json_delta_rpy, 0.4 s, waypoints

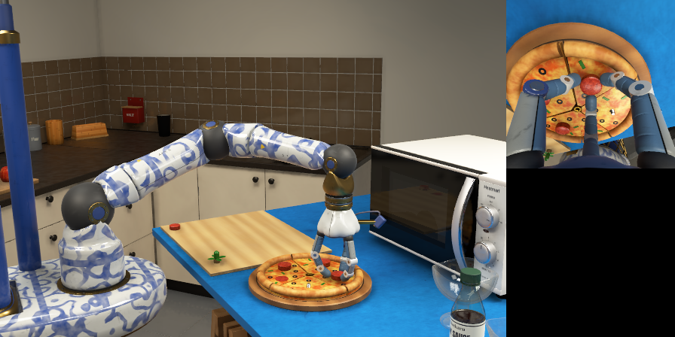R 554 -234 45, 1 0 -100, -85 -53 -1, 32, tips 0 -24 146, 20 12 147, -20 13 147. Base. Camera -160 -1321 579, 41 88 -22, 90 -43 -2

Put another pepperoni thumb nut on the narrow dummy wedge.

{"arm": {"position": {"x": -1.0, "y": -0.8, "z": -2.1}, "rotation": {"roll": -0.5, "pitch": 0.1, "yaw": 52.2}, "grip": 0.26, "thumb": {"thumb_x": 0.0, "thumb_y": -1.9, "thumb_z": 0.0}, "index": {"index_x": 3.2, "index_y": 1.7, "index_z": -0.7}, "middle": {"middle_x": -2.6, "middle_y": 0.7, "middle_z": -0.1}}}
